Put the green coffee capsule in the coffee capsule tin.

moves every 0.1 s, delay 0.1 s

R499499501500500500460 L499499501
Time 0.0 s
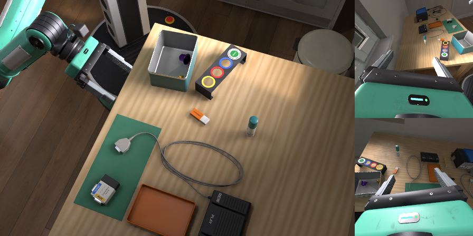C564 R460730386576552461473471408110e355767426 L596711474478538410418543538110e599766577

R505502505501500501460
R515506511502501502460
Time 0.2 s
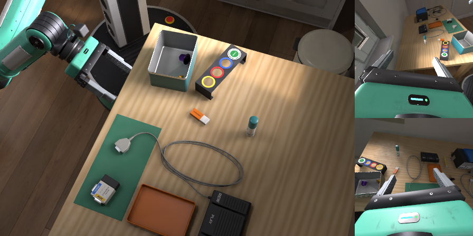C564 R460730386576552461473471408093e355767426 L596711474478538410418543538110e599766577

R525510518503501503473
R531513524504501504500
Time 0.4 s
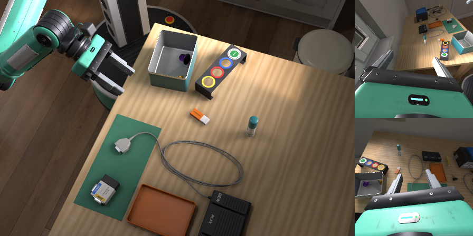C564 R464732389575554461472472408056e358767425 L596711474478538410418543538110e599766577

R534515526505501505500
R536515527506501505500
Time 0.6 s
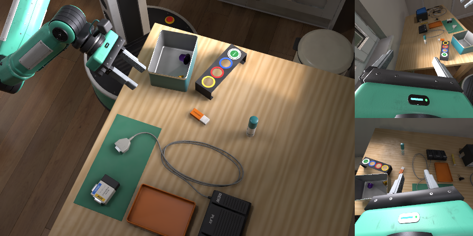C564 R472736394572558463473475407056e364768422 L596711474478538410418543538110e599766577

R536514527506502504500e545506489
R535514527505502504500e546507492
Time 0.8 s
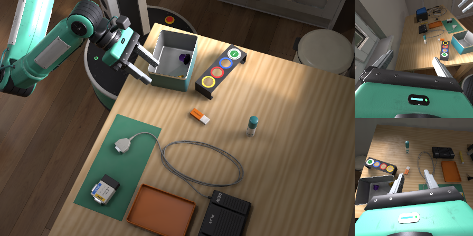C564 R480739400570562465472478406056e373768419 L596711474478538410418543538110e599766577

R535515527505501505500
R535515526505501505500
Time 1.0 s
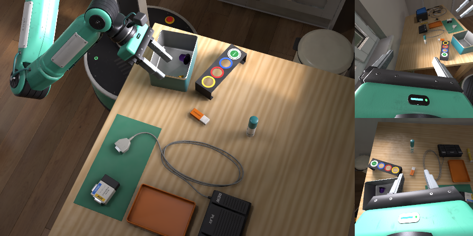C564 R491743407566567467472482406056e388770416 L596711474478538410418543538110e599766577

R535515526505501505500 L499499501
R535515527506501504500
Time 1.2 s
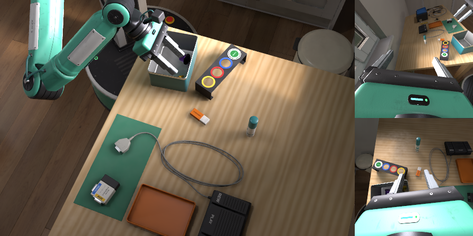C564 R499747413563571469472484405056e398770415 L596711474478538410418543538110e599766577

R535514527506502504500
R535514526505502505500
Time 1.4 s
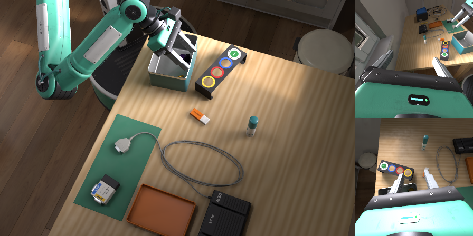C564 R507751419560574472471488405056e407771416 L596711474478538410418543538110e599766577

R534515526505501505500e535492500
R534516526505501504500e533492502
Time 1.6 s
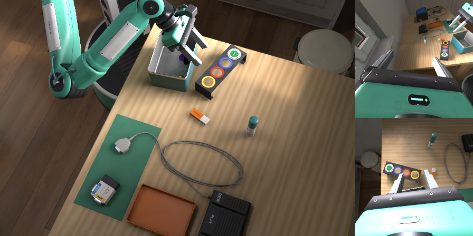C564 R514753423558577473470490405056e412771416 L596711474478538410418543538110e599766577

R533517526505501504500e534496505
R533520526506501505500e530491503
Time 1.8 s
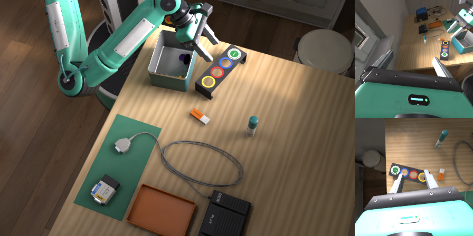C564 R524758430554581477469493405056e424768417 L596711474478538410418543538110e599766577

R532522524506501504500e529493506
R530524523505501504500
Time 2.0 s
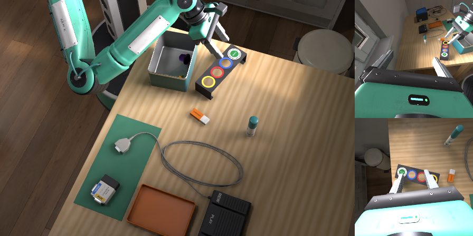C564 R529762434551583479469495405056e427767417 L596711474478538410418543538110e599766577

R525523520505501504500
R518518515504501503500
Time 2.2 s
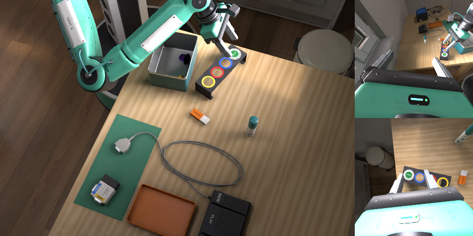C564 R536768439548586482468498405056e434767419 L596711474478538410418543538110e599766577

R509511509
R502504503
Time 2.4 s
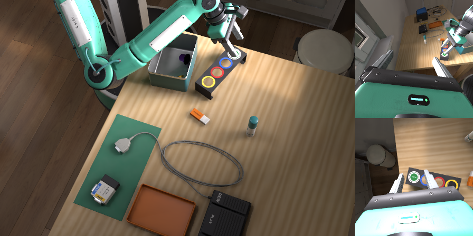C564 R540772442546587484467500406056e439769422 L596711474478538410418543538110e599766577

hold
R499498500
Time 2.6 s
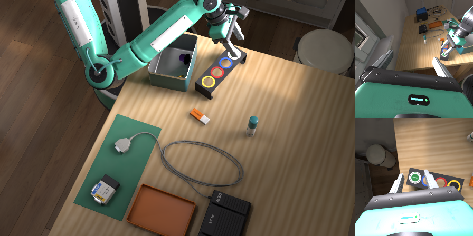C564 R540772442546587484467500405056e439769422 L596711474478538410418543538110e599766577

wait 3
R498498501
hold
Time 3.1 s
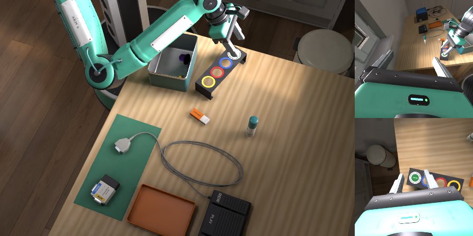C564 R540772442547587484467500405056e439769422 L596711475478538410418543538110e599766577

R498498500
hold
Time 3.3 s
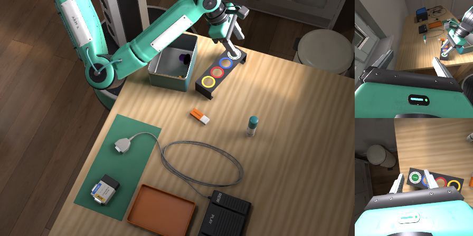C564 R540772442547587484467500405056e439769422 L596711474478538410418543538110e599766577

hold
R498509501500500500495
R497518501
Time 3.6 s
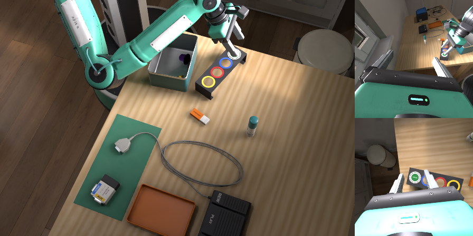C564 R540772442547587484467500405056e439769422 L596711474478538410418543538110e599766577

R497519500500500500495
R498517500
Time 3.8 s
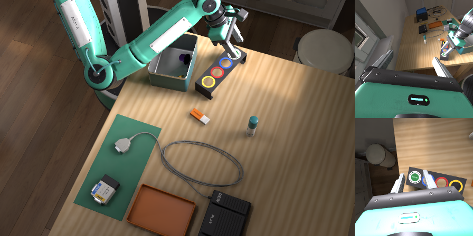C564 R540777442546587484467500405046e436772423 L596711474478538410418543538110e599766577

R499515500
R499512501
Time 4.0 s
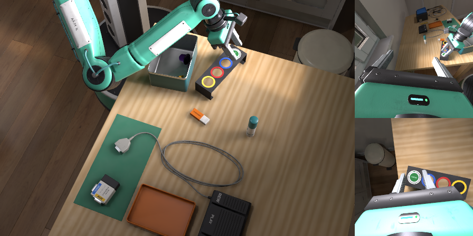C564 R540781442546587484467500405046e435773423 L596711474478538410418543538110e599766577

R498506501
R499506501501500500495
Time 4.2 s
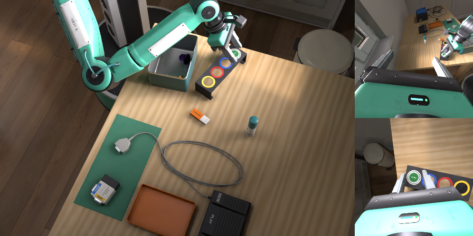C564 R540782442547587483467499405046e435774423 L596711475478538410418543538110e599766577

hold
R499506501501500501495
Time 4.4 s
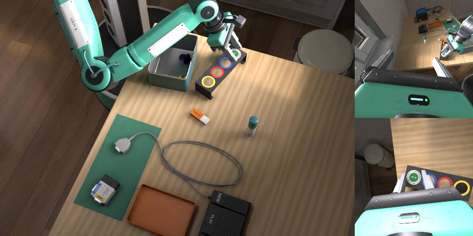C564 R539782442548586483467500405041e435774423 L596711475478538410418543538110e599766577

hold
R499506500501500501495
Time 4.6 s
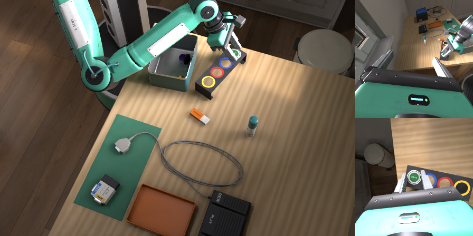C564 R540782442547586483467499405037e435774423 L596711475478538410418543538110e599766577

hold
hold
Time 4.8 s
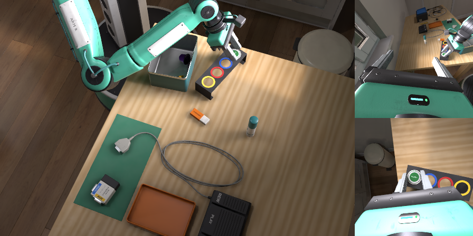C564 R540782443547586483468499405036e435774423 L596711475478538410418543538110e599766577

hold
R499503500501500501495
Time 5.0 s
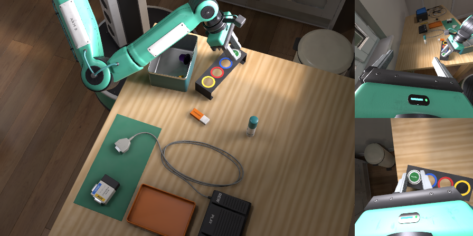C564 R540782443547586483468500405036e435774423 L596711475478538410418543538110e599766577

R499501500
R499498500
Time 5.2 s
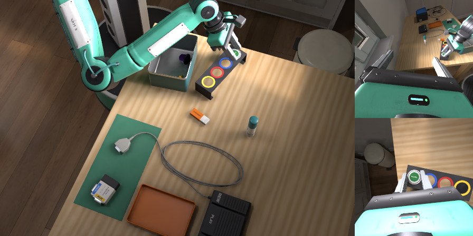C564 R540782442547587484468500405036e435774423 L596711474478538410418543538110e599766577

R498495500
R498489501500501500504
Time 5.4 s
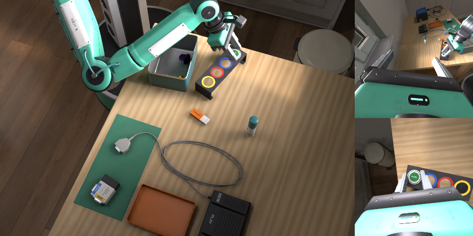C564 R539781442547587484468500405036e435773423 L596711474478538410418543538110e599766577

R499483501
R499477501
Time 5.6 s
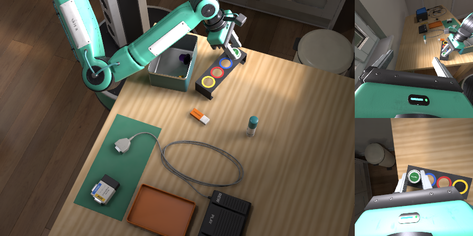C564 R539778443546587484467500406036e437771423 L596711474478538410418543538110e599766577

R498472500e510488498
R494466500500499502500e508476491
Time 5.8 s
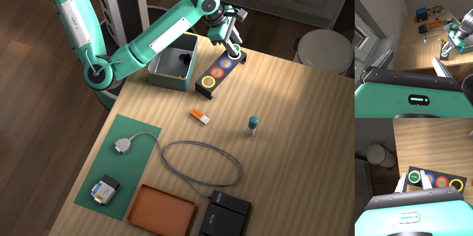C564 R539773442546587484467500406036e437770422 L596711474478538410418543538110e599766577

R489462499501499503500e502463483
R477469497501499503500e488461479
